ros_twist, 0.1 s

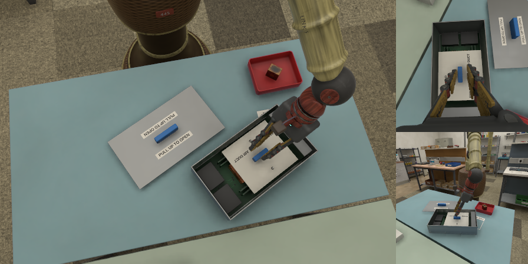R 740 147 106, 16 -39 -91, -94 -35 -1, 27. Camera 873 -80 914, -27 8 -96, 28 96 1

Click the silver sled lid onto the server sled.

twist: {linear: {x: -0.107, y: -0.178, z: 0.030}, angular: {x: 0.00, y: 0.00, z: 0.00}}
gripper: {position: 0.041}
